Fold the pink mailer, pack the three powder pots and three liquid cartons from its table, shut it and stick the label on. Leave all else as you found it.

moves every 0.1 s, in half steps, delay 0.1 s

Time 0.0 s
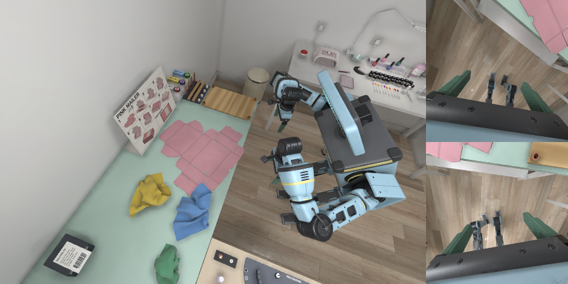C556 R608721441499600500501500600110e618702508 L586719362500600499500501600110e609698297

hold
R500496500 L500496500
R500484500e502488499 L500484500e504484501
R502470501e504472499 L502468501e506468500
R502458499499500502500e505462497 L502456501e506460502
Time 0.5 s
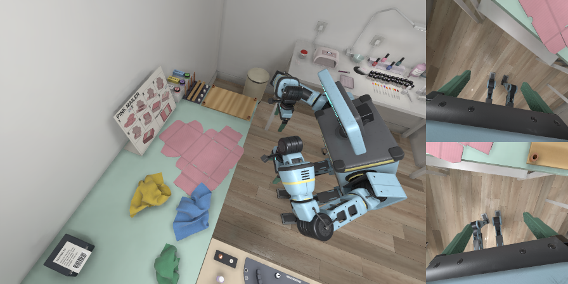C556 R608718441499600500501500600110e618701508 L586716362500600500500500600110e609696297

R500452500e505458497 L501454498500500500500e505458504
R498454499e505456497 L500454500e507458504
R500462500e505462497 L500462500e506462502
R500466500e505466497 L500466500e504462499
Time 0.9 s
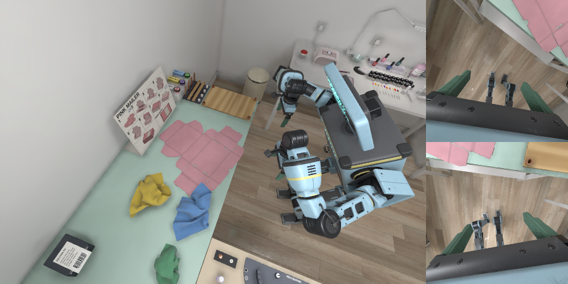C556 R609709441499600499501501600110e620692508 L587706362500600500500500600110e610687298

R500464500e506462500 L500464500e506462502
R500458500e506456500 L500458500499500502500e506458502
R500462500e506460500 L500460500e504460501
R500462500e505462497 L500462500e504462501
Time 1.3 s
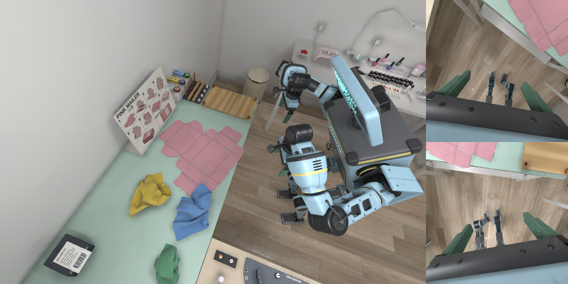C556 R609700441499600499501501600110e621683507 L586698362499600499500501600110e612678298

R500458500e505458497 L498458501e505458504
R500462500e505462497 L499462502e504460501
R500464500e506464500 L500464500e504464501
R498470499e508464500 L500470500501500498500e506466500
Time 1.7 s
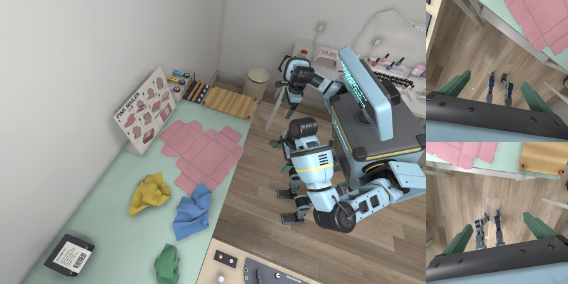C556 R609692441499600499501501600110e622675507 L586689362499600499500501600110e613670298

R498484499501500498500e506474502 L500484500e507476498
L498498499
R500502500
hold
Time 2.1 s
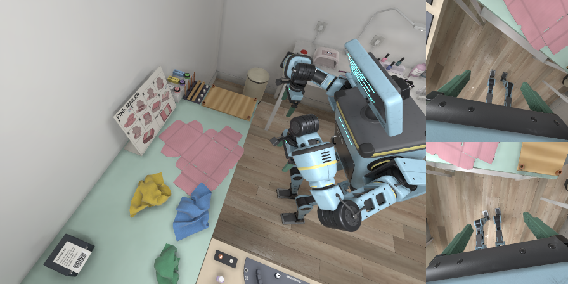C556 R608689441500600500501500600110e623669507 L586687362500600500500500600110e614665298

hold
hold
B501501499
L500500500 B503503497
B507506494
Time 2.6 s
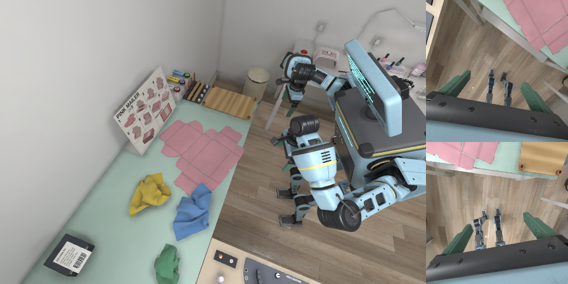C556 R608689441499600500501500600110e623670507 L586687362500600500501500600110e614665298

B512510490
B517515485
B521519481
B525521478
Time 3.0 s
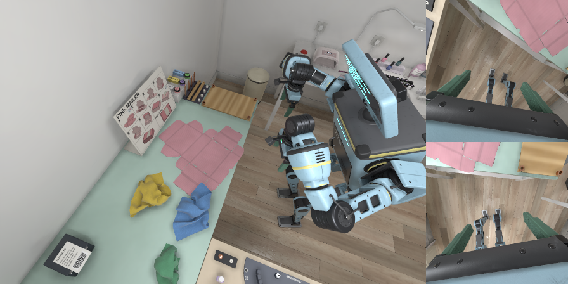C556 R605689440499600499504501600110e622670506 L581687361500600499503501600110e606665297

B529524476
B532527473
B535530470
B538532467
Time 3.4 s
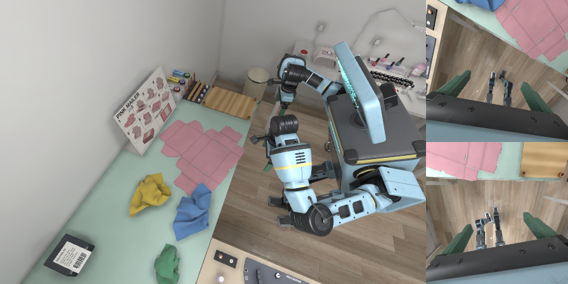C556 R596689437499600500511501599110e617670502 L566687361500600499511501599110e587665295

B540533466
B542534464
B543535463
B544536462
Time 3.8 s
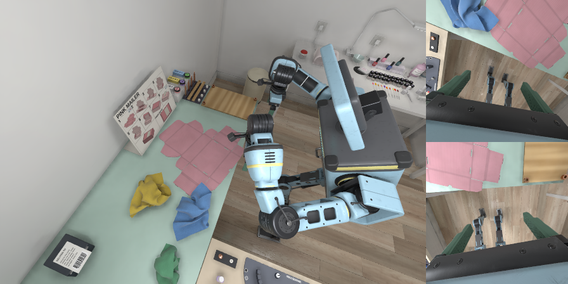C556 R583689434499600500522500598110e611670496 L545687361500600500521500598110e559665294

B544537462
B544537462
B544536463
B543535464
